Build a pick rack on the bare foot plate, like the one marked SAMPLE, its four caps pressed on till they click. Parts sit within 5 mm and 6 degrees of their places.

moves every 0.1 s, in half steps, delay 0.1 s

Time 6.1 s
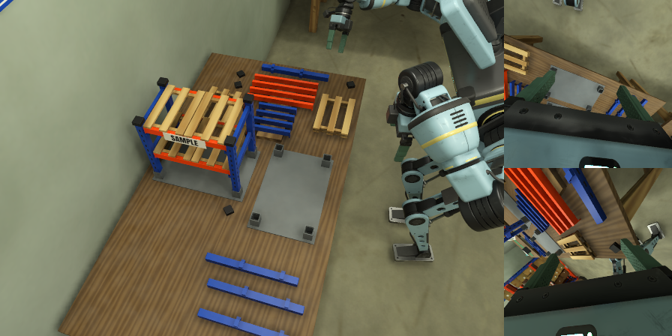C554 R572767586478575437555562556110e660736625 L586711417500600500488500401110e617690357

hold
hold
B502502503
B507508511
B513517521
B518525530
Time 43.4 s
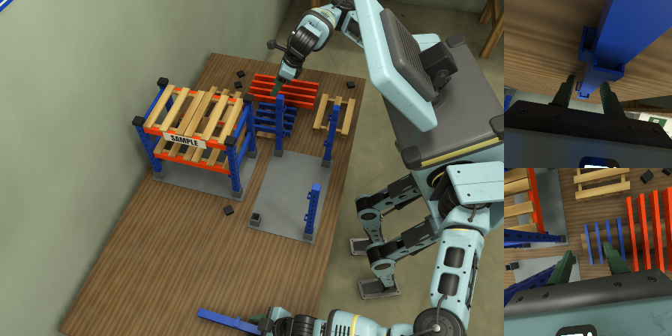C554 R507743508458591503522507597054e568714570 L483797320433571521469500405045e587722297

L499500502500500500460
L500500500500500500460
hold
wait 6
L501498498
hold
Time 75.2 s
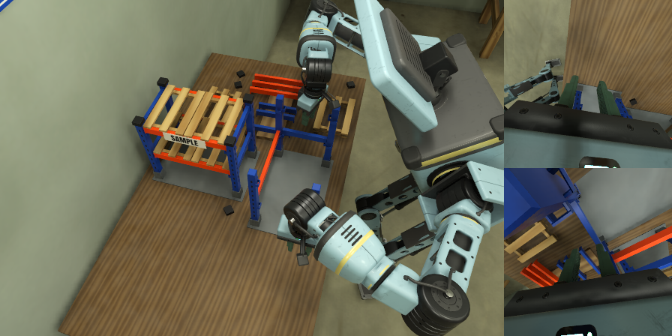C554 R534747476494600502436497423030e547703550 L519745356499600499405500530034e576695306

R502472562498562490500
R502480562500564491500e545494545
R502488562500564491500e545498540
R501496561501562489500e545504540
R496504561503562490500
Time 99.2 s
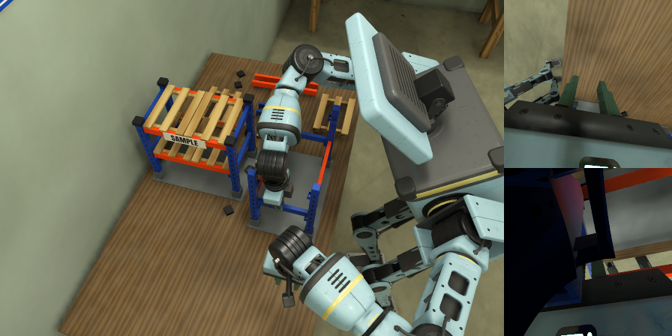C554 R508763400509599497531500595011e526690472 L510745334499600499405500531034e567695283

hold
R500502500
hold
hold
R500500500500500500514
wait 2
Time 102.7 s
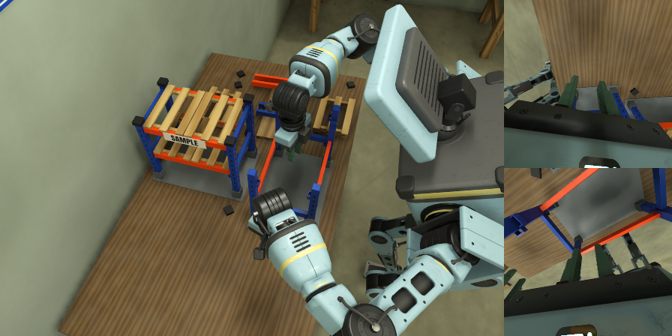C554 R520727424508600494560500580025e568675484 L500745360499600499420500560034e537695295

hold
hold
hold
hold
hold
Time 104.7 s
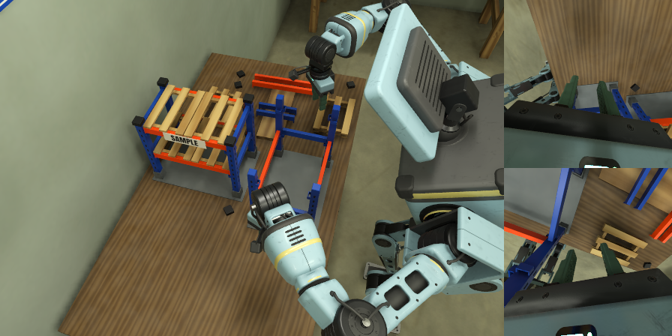C554 R548748493506600499458504591044e609698540 L500745362499600499421500561034e536695295

R557582578499444506500
R554584574500444504500
R552584571500442504500
R548586565500442504500
R538580553500448504500
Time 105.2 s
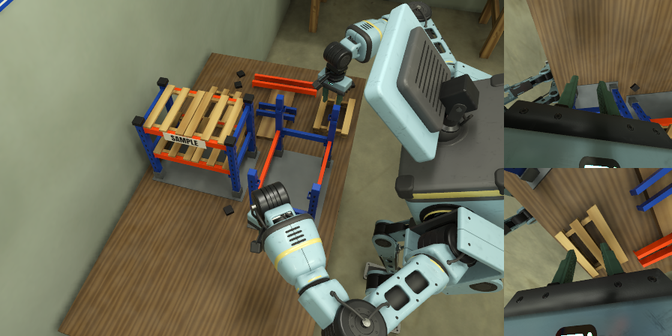C554 R563771514502600500417502556044e633712547 L500745362499600499421500561034e536695295

R525562535501460503500
R512540517501472503500
R504518506502486501500
hold
hold
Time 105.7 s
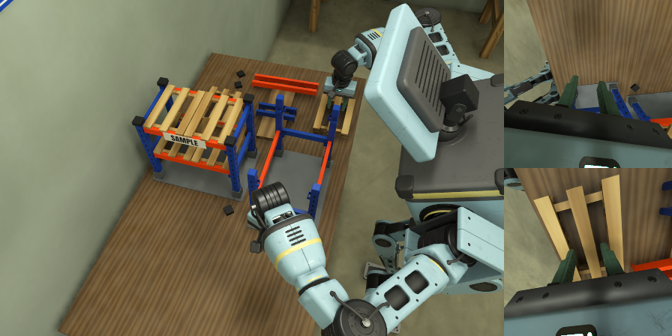C554 R568783521500600501405499531044e638715548 L500745362499600499421500561034e536695295

R500522500500500500500
R498544499
R498548499
R499540502e493502501
R500524500e497500501
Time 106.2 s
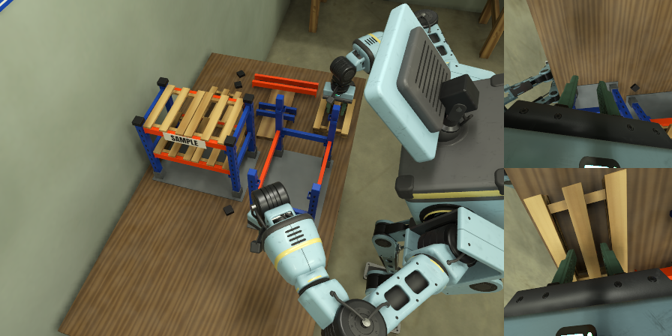C554 R567792521500600501405500531044e636717548 L500745362499600499421500561034e536695295

R500506500e496498500
R500500500
R500498500500500500460
R500500500500500500460
R500500500500500500466
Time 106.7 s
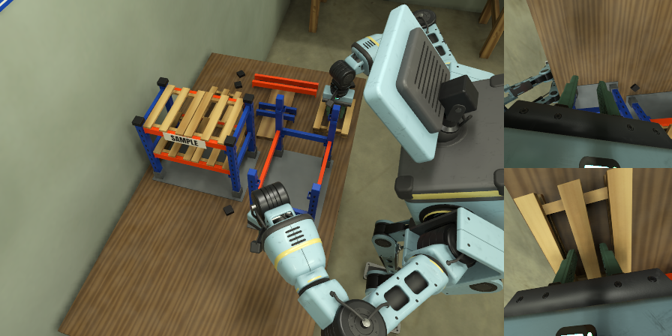C554 R567794521500600501405500531034e636716548 L500745362499600499421500561034e536696295

hold
hold
hold
R500482500
R500464500
R500452500
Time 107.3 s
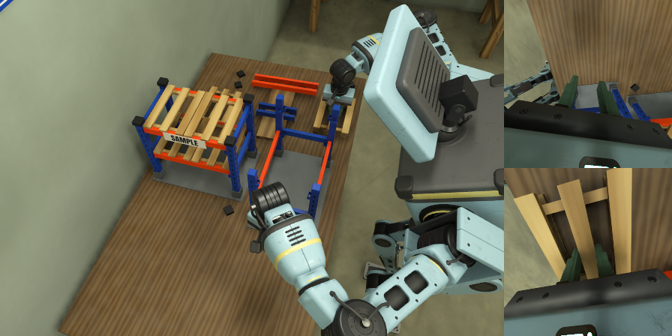C554 R567790521499600501405499531025e637716548 L500745362499600499421500561034e536696295

R500448500
R500454500
R500470500
R500486500
hold
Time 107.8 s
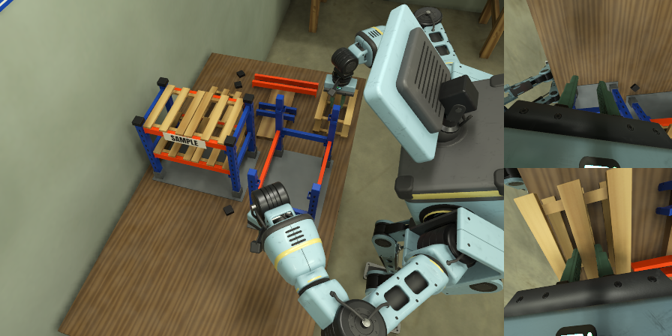C554 R568780521500600501405499531025e639714548 L500745362499600499421500561034e536696295

hold
R498472499
R497440496500498500500
R490410488500492500500
R482392482500488500500e481464497
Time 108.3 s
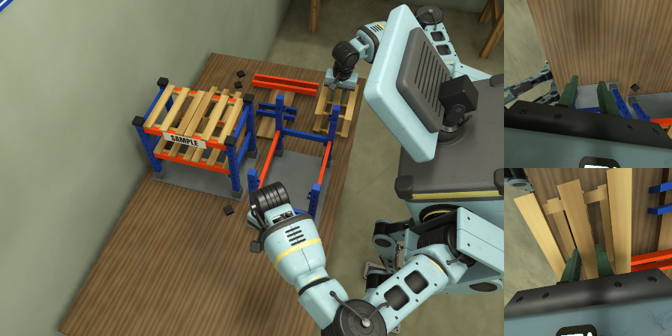C554 R567768520499600501404499528025e639712547 L500745362499600499421500561034e536696295

R471386472500482500500
R463388461500478500500
R456392453503472499500
R451398446503468499500e426442478
R447406437500464500500e425440471
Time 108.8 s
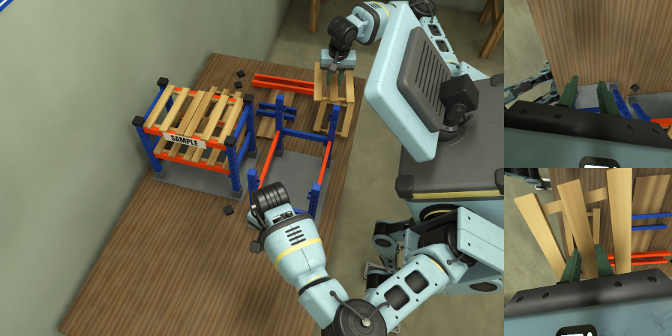C554 R557738508499600502400499505025e623698544 L500745362499600499421500561034e536696295

R443414431500462500500e421442462
R442422424502460501500e416444453
R441428417502458501500e415450446
R441440408500456500500e417454438
R443452400500456500500e418462432
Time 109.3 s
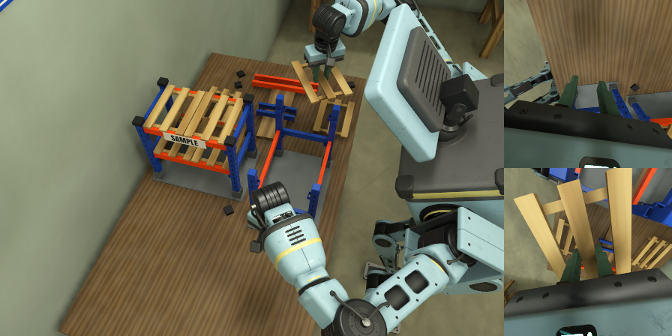C554 R541717486499600502406500466025e600683530 L500745362499600499421500561034e536695295

R448464393500456500500e421470426
R452476386500454500500e425478422
R456486384500454500500e428484417
R458492383498456499500e434488413
R459500381497456501500e439494409
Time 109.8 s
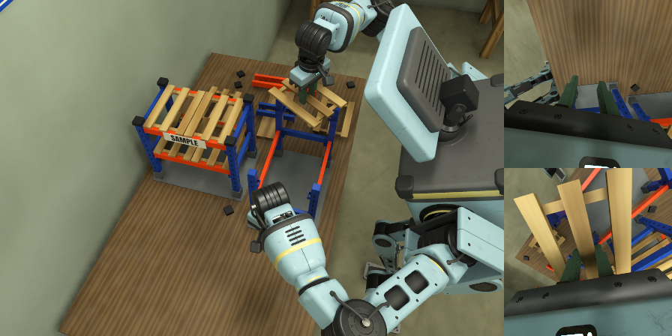C554 R529710458499600503427501432025e582678512 L500744362499600499421500561034e536695295

R462506380497454501500e443502404
R463516383498454499500e448510402
R466526389498454499500e456516406
R476546419499464502500e468524439
R486564453499476502500e476532472
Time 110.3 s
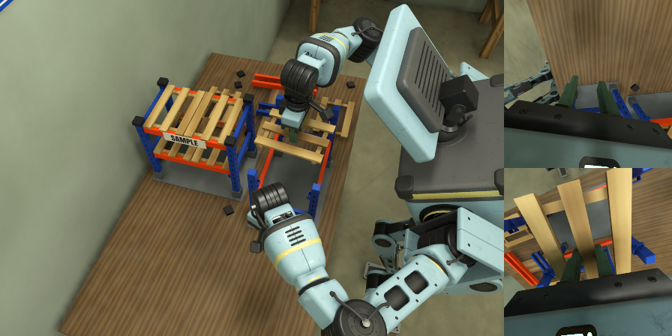C554 R518716425499600501465501406025e565680482 L500745362499600499421500561034e536696295

R494576481e484536501
R497584496e487540516
R500586500500500500500e490540520
R500586500e490540515
R499586502500500500500e491540513
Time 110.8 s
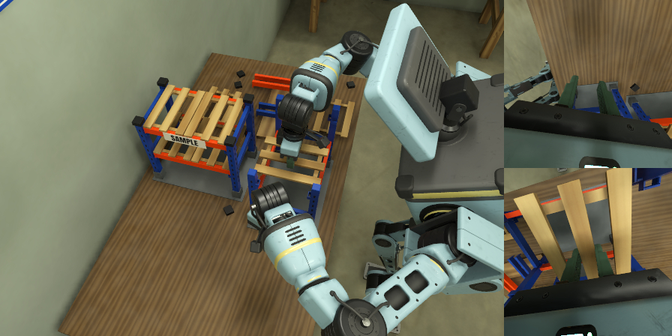C554 R517740422499600501469501405025e561691484 L500745362499600499421500561034e536695295

R501582503
R502568501
R500548500
R500524500
R500506500
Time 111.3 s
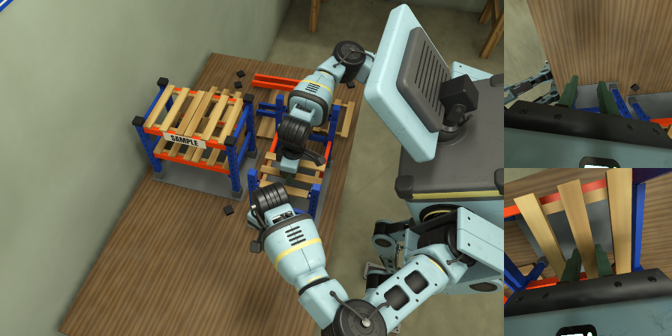C554 R517755422499600501469501405025e560699486 L500745362499600499421500561034e536696295

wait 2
R499500493
R496502487
R494504486
R496506487
R497510492
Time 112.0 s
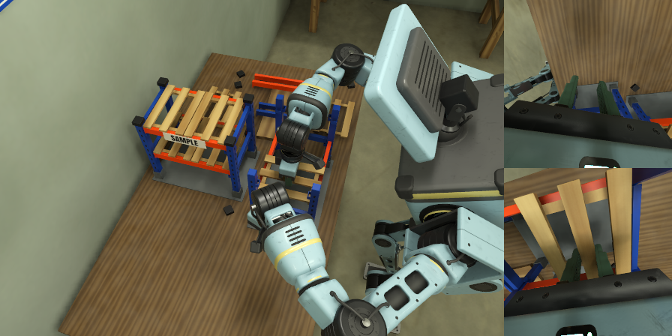C554 R516756420499600501469501405025e559700483 L500745362499600499421500561034e536696295

R498512495
R499516497
R500518500
R501516503
R499512502
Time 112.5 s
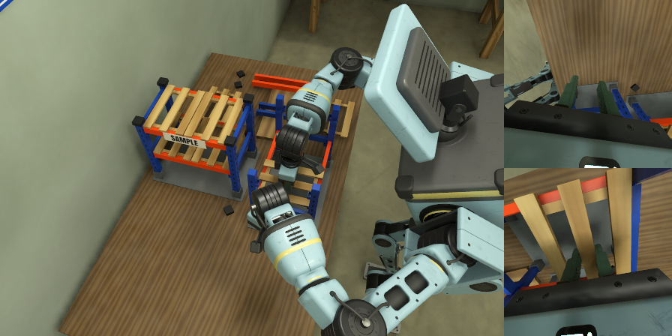C554 R516760419499600501469501405025e558702483 L500745362499600499421500561034e536696295

R500506500e502494501
hold
hold
hold
R500500500500500500514
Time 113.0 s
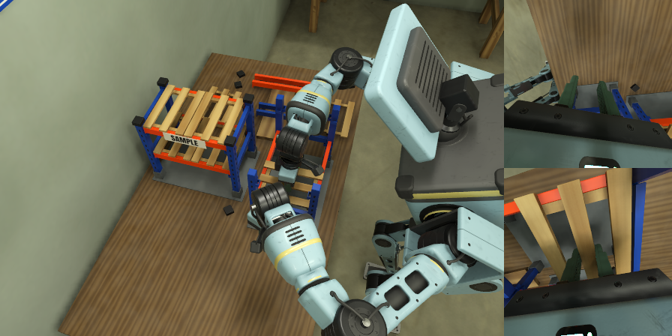C554 R516762419499600501469500405025e558702483 L500745362499600499421500561034e536695295

hold
hold
hold
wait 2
R500474500
R502448501500500500505
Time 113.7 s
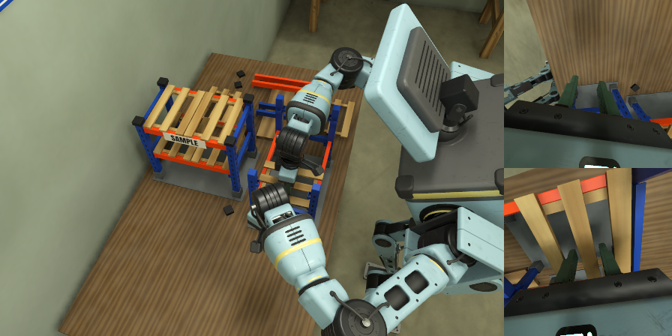C554 R516761419499600501469501405039e558701483 L500745362499600499421500561034e536695295

R516436508500504500500
R535434520498510499500
R562440536498518499500e531454558
R588450549498524499500
R599460557500530500500
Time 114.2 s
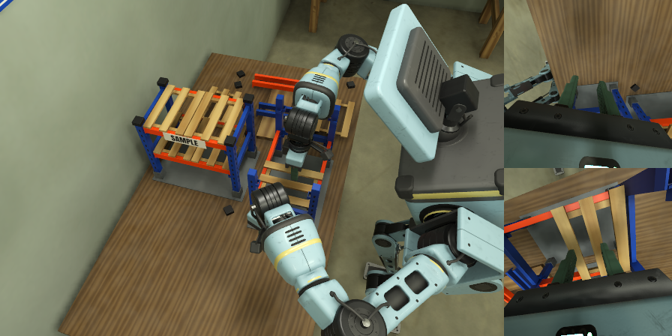C554 R524745423499600500462499408044e562693490 L500745362499600499421500561034e536695295

R603468563498534499500
R602476565498534499500e563472583
R602480569499536497500
R597484574499540497500
R592490580499544497500
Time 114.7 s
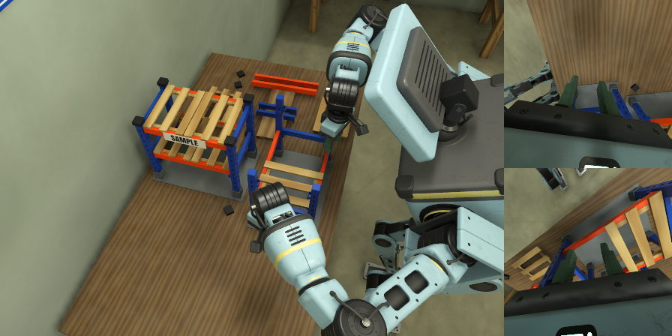C554 R551737440498600499435497424044e579685513 L500745362499600499421500561034e536695295

R582500591499548497500e597504583
R570510600500550496500e607516581
R553520607500552496500e612534576
R534532611501552498500e610550567
R517542614501550498500e605558553
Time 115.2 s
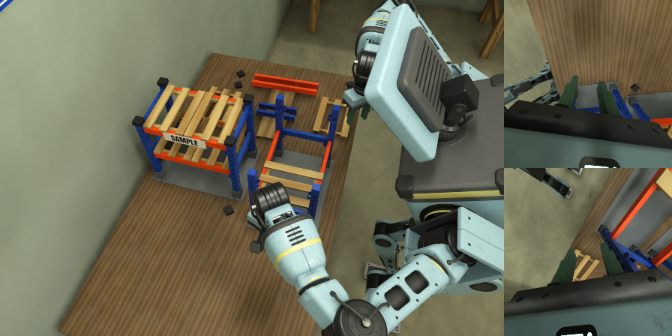C554 R572738466498600498408498460044e606689536 L500745362499600499421500561034e536695295

R502550611502546496500e592558540
R493556611502542496500e582556528
R488562608503540499500
R484568602503536499500
R483576597503532499500
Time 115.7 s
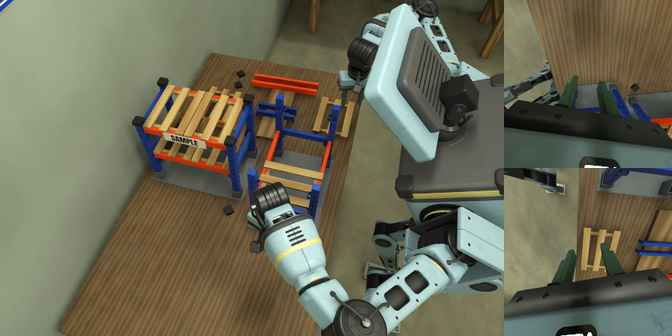C554 R573752496499600499400499502044e631704546 L500745362499600499421500561034e536695295

R483588588503530499500
R484596577503526499500
R486598558504518502500
R489596539504512502500
R494576521e493512501
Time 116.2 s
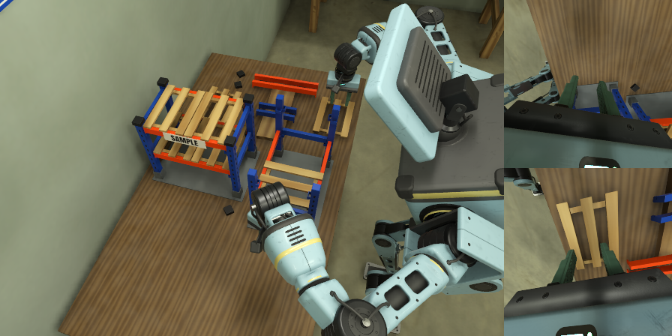C554 R569776518500600500404500528044e639714548 L500745362499600499421500561034e536695295

R498550508500502500500e491504500
R499524502
hold
hold
hold
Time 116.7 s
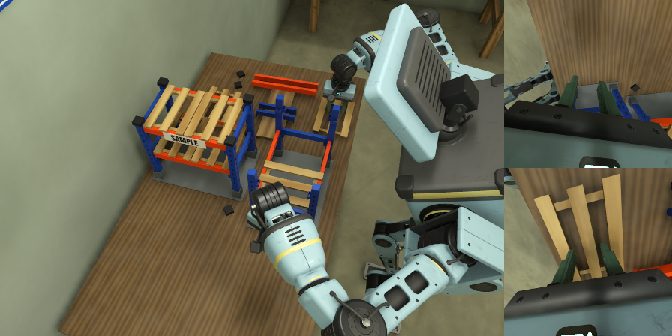C554 R568788521500600500405499531044e638716548 L500745362499600499421500561034e536695295

R498522499
R497544501
R499550502
R499542502502500501500
R500524500
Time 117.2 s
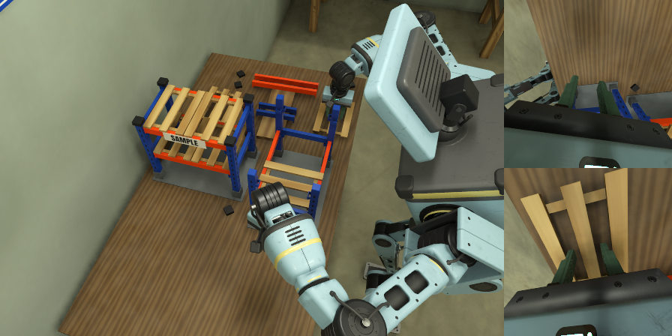C554 R567796521500600501405499531044e636718548 L500745362499600499421500561034e536695295

hold
hold
R500498500500500500460
R500500500500500500460
R500500500500500500466
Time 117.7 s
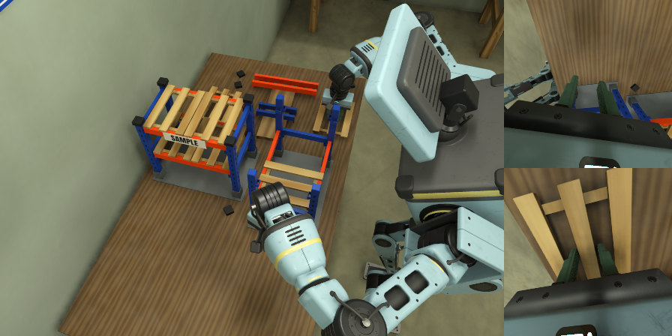C554 R567798521499600501405499531027e635718548 L500745362499600499421500561034e536695295

hold
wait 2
R500482500
R500464500
R500452500
R500448500
